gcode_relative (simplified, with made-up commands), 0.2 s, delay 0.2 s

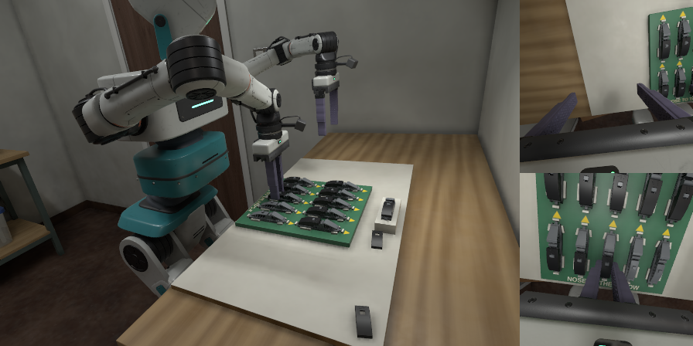R 333 19 47, 1 0 -100, -4 -100 0, 21. L 412 306 164, 0 0 -100, -4 -100 0, 128. Base. Camera 667 -685 426, -44 82 -37, 89 43 -12

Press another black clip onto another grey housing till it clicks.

T1 G91 G1 X0.1 Y-0.2 Z0.8 A0.0 B0.0 C0.0 S33.7
T2 G91 G1 X0.0 Y0.0 Z0.0 A0.0 B0.0 C0.0 S128.0
